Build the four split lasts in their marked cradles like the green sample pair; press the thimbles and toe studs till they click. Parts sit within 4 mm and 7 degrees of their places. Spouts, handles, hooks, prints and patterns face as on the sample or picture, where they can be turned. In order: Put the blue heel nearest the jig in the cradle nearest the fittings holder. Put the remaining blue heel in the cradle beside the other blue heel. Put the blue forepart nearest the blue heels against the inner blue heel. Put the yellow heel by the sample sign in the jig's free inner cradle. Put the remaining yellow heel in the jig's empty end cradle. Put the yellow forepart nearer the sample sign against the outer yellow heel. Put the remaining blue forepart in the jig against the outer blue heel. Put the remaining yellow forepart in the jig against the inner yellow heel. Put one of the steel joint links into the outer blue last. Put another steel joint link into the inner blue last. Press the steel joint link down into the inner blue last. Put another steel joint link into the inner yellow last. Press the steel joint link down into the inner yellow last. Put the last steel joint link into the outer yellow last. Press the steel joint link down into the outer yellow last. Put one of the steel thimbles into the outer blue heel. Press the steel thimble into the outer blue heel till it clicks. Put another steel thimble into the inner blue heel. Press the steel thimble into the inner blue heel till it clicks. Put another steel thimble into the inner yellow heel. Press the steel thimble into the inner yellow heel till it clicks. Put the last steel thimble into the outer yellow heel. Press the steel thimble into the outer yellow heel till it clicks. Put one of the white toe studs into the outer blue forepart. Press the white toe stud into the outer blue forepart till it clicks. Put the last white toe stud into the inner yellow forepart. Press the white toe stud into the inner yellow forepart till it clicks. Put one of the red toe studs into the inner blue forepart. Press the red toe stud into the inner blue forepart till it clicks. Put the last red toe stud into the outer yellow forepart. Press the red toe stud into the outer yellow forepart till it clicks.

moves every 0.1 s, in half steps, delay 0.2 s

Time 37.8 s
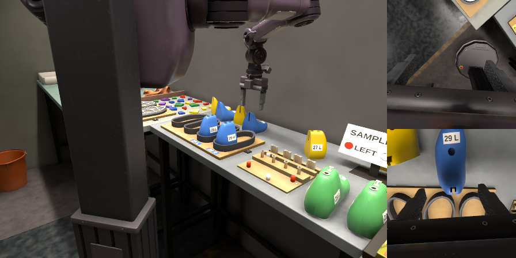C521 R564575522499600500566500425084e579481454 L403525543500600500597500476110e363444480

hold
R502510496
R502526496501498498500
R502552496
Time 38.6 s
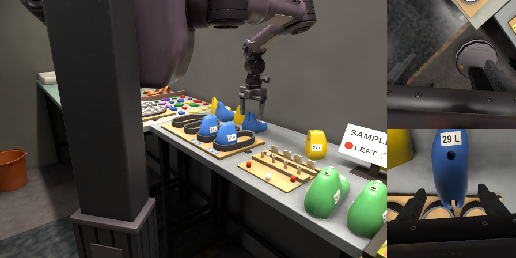C521 R565588522500600499567499426084e577486456 L403525543500600500597500476110e363444480

R500528496
R501512498
hold
R499498497
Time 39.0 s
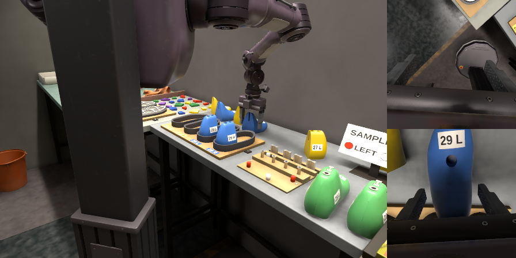C521 R565597522500600500567500426084e575491457 L403525543500600500597500476110e363444480

R499498497502500501460
R501498498502500501460
R500498496500500500460
R499498497
hold
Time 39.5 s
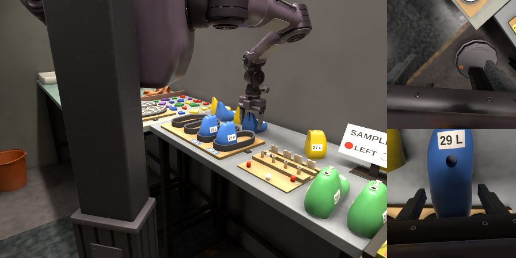C521 R565597522500600500567500426084e575492457 L403525543500600500597500476110e363444480

R499498497500500500460
R499498497500500500490
R499498497500500500490
R499498497500500500490
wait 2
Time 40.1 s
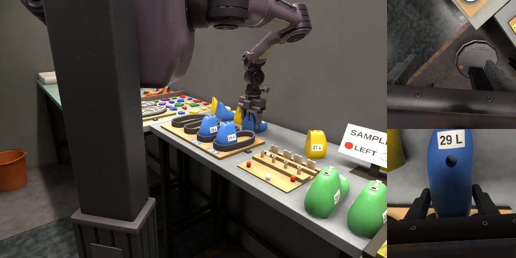C521 R565597522500600500567500426066e575492457 L403525543500600500597500476110e363444480

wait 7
R497488497
R495474496
R489452495
R477434488501502498500e509468493
R459430478501504498500e510464491
R443438471500506500500
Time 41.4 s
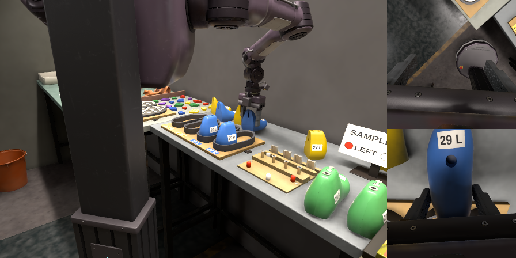C521 R563593522500600500567500426066e576489456 L403525543500600500597500476110e363444480

R427460467500506500500
R418484463500506500500
R415502460500506500500
R416510462500508500500
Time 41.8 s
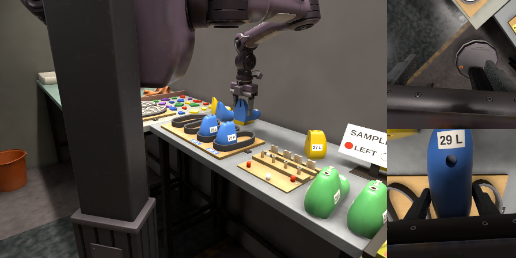C521 R551580517500600500564500423066e579484453 L403525543500600500597500476110e363444480

R423512465500506500500
R434510470502504501500
R456506477502504501500
R474504485
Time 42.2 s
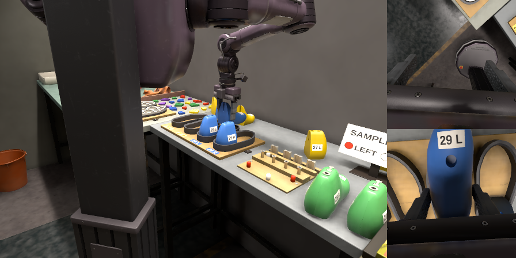C521 R533583509500600500560499420066e577486456 L403525543500600500597500476110e363444481

R488500493
hold
hold
hold
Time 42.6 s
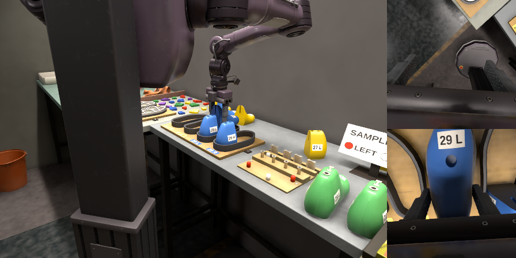C521 R526584506500600500559500419066e575488457 L402525543500600500597500476110e363444480

hold
hold
R503496497
hold
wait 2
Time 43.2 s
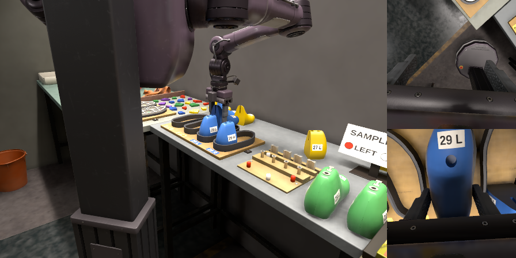C521 R527584506500600500559500419066e575488457 L402525543500600500597500476110e363444480

R498504495
R493512491501502498500
R493520491e488506512
R495524496
R499524497
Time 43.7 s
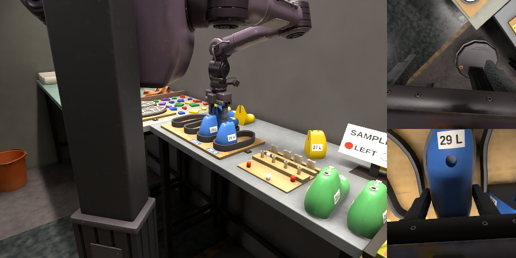C521 R526587505500600500558500418066e575489457 L403525543500600500597500476110e363444480

R500522496
R500516496
R498512495
R500506496
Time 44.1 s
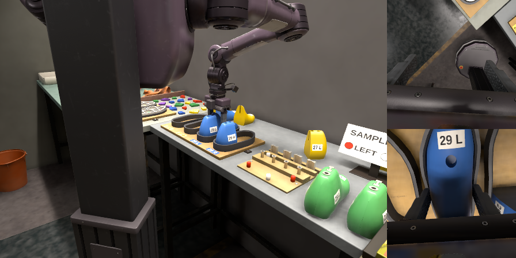C521 R525592505501600500558500419066e574491458 L402525543500600500597500476110e363445480

hold
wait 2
R501498498500500500515
hold
hold
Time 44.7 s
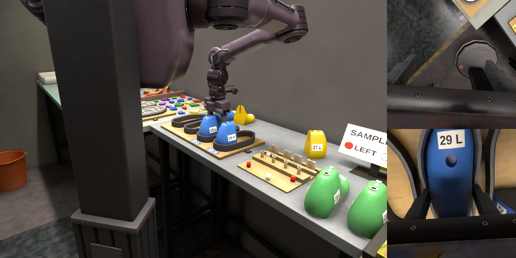C521 R525594504500600500558500418066e574492459 L402525543500600500597500476110e363445480

hold
R502500496
hold
hold
hold
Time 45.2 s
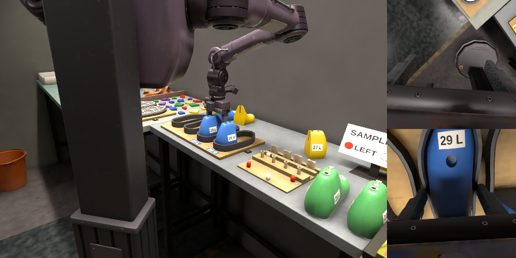C521 R525594504500600500558500418081e573492459 L402525543500600500597500476110e363445481

R501486498
R503470497500502500500
R515448495500512500500
R531434494501526498500
R556434491503548499500e533462464
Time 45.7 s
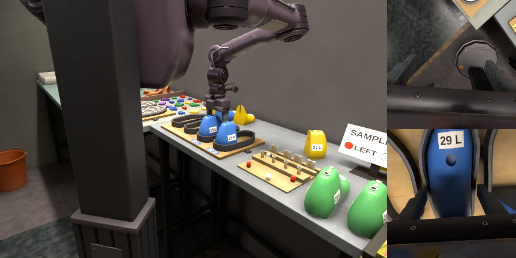C521 R525591504500600500557500418081e574491458 L402525543500600500597500476110e363444481

R578442485502568501503e538456455
R593456481500574500500e538464447
R600470479500572500500e532470444 Le507496505
R601480478503564499500e529482441
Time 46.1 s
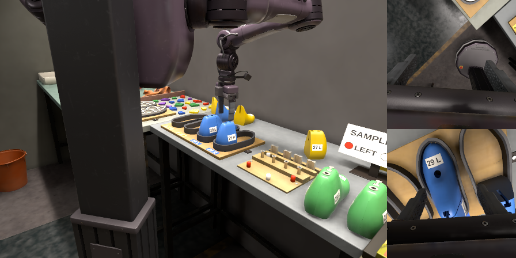C521 R536577503501600501526501403081e581483450 L402525543500600500597500476110e363445481

R600484475503556499500e529496436
R598488470500546500500e523502440
R598494468500538500500e520500443
R597498465501532498500
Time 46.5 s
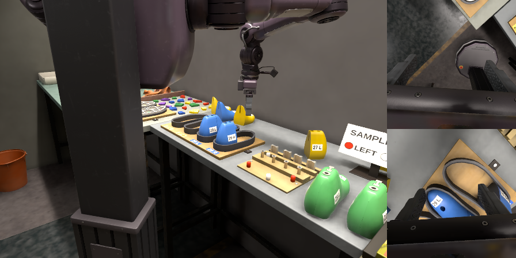C521 R558572498502600502477502403084e589479435 L403525543500600500597500476110e363444480

R597498465501530498500
R597500461500530500500
R595500460500532500500
R594502457503538499500
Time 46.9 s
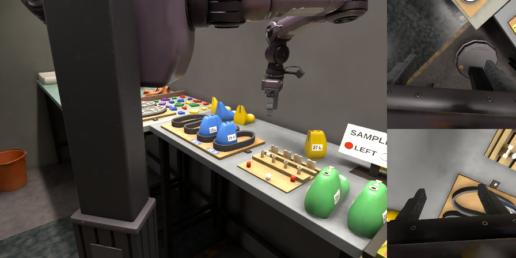C521 R580572491502600501452502412084e593480422 L403525543500600500597500476110e363444481

R592502452503542499500
R589502449503548499500
R588502446503554499500
R585502443502562501500
